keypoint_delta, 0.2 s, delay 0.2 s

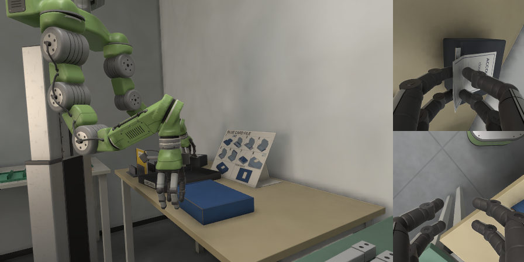R -77 246 719, 0 100 -1, 17 0 99, 39, tips 18 -27 146, 18 27 146, -18 27 146, -18 -27 146. L -50 293 1804, 27 86 43, 45 -50 74, 9, tips 18 12 146, 18 -12 146, -18 -10 147, -18 9 147. Base. Camera 388, 0 7 100, 100 4 0

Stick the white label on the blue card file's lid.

R500500500500500500500500500i500500500m500500500r500500500 L499498499497505494504497506t500494500i500508500m500505500r500498500 B500500500
